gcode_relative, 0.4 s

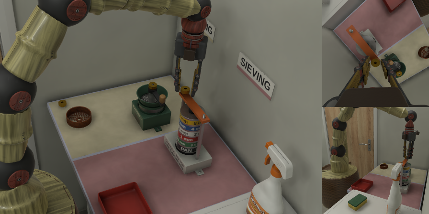R 614 78 247, -1 0 -100, -76 65 0, 36. Camera -75 -809 1088, 43 64 -64, 86 -51 7

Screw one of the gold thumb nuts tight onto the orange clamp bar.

G91 G1 X0.2 Y0.0 Z0.1 A0.2 B0.0 C48.4 S36.5
